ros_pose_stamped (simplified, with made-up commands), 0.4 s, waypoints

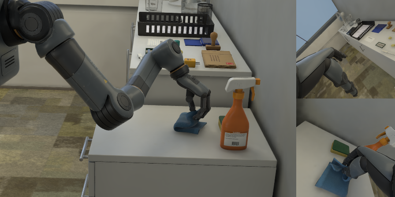R 392 -616 57, 0 1 -100, -21 -98 -1, 0, tips 15 41 123, 24 57 124, 6 56 125, -13 51 121. L 600 -89 500, 0 0 -100, -100 0 0, 96, tips 17 13 122, 29 -106 123, 6 -107 125, -18 -107 121. Camera -1107 -694 654, 93 15 -35, 17 -99 3
right_pose: {position: {x: 0.3919, y: -0.6158, z: 0.0573}, orientation: {x: -0.994, y: 0.107, z: 0.002, w: 0.003}}
right_gripper: {position: 0.0000}
right_thumb: {thumb_x: 0.0155, thumb_y: 0.0406, thumb_z: 0.1230}
right_index: {index_x: 0.0244, index_y: 0.0574, index_z: 0.1241}
right_middle: {middle_x: 0.0056, middle_y: 0.0563, middle_z: 0.1246}
right_ring: {ring_x: -0.0129, ring_y: 0.0507, ring_z: 0.1213}
left_pose: {position: {x: 0.6000, y: -0.0888, z: 0.5000}, orientation: {x: 0.707, y: -0.707, z: 0.000, w: 0.000}}
left_gripper: {position: 0.0960}
left_thumb: {thumb_x: 0.0168, thumb_y: 0.0126, thumb_z: 0.1220}
left_index: {index_x: 0.0291, index_y: -0.1060, index_z: 0.1235}
left_middle: {middle_x: 0.0056, middle_y: -0.1069, middle_z: 0.1246}
left_ring: {ring_x: -0.0180, ring_y: -0.1070, ring_z: 0.1210}

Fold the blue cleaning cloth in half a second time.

right_pose: {position: {x: 0.3917, y: -0.6154, z: 0.0475}, orientation: {x: -0.995, y: 0.104, z: 0.000, w: 0.001}}
right_thumb: {thumb_x: 0.0203, thumb_y: 0.0650, thumb_z: 0.1114}
right_index: {index_x: 0.0237, index_y: 0.0438, index_z: 0.1185}
right_middle: {middle_x: 0.0056, middle_y: 0.0473, middle_z: 0.1206}
right_ring: {ring_x: -0.0129, ring_y: 0.0515, ring_z: 0.1213}
left_pose: {position: {x: 0.6001, y: -0.0886, z: 0.4999}, orientation: {x: 0.707, y: -0.707, z: 0.000, w: 0.000}}
